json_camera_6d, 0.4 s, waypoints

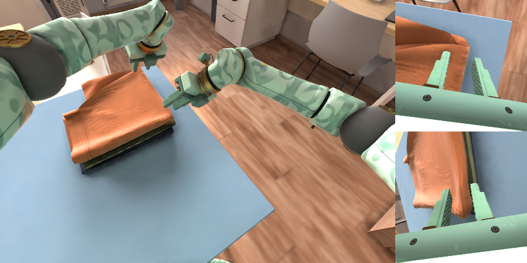R -75 -79 547, -76 34 56, 61 7 79, 30. L -191 -220 636, -42 22 88, 82 -32 47, 34. Base. Head 0 55. Camera 474, 0 -57 -82
{"right": {"position": [-0.075, -0.079, 0.547], "rotation": [-0.230, -0.938, 0.257, 0.611, 0.066, 0.789], "gripper": 0.030}, "left": {"position": [-0.191, -0.220, 0.636], "rotation": [-0.389, -0.920, 0.046, 0.822, -0.324, 0.468], "gripper": 0.034}, "base": [0.000, 0.000, 0.000], "head": [0.000, 0.961]}

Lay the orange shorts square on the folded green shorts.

{"right": {"position": [-0.066, -0.087, 0.548], "rotation": [-0.241, -0.939, 0.246, 0.634, 0.040, 0.773], "gripper": 0.030}, "left": {"position": [-0.183, -0.226, 0.635], "rotation": [-0.415, -0.910, 0.028, 0.832, -0.367, 0.417], "gripper": 0.034}, "base": [0.000, 0.000, 0.000], "head": [-0.001, 0.960]}
